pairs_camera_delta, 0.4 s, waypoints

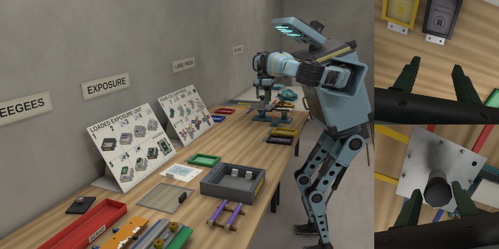R 497 -184 1938, 6 95 30, 99 -9 8, 49. L 428 -127 1551, 7 95 31, -41 31 -86, 52. Base. Camera 609, -6 -95 -31

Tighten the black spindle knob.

R: position x=+0 y=+0 z=+0 rotation rx=-1.1 ry=-21.2 rz=-7.2 | L: position x=+0 y=+0 z=+0 | base forward=+0 left=+0 turn_left=+0.0
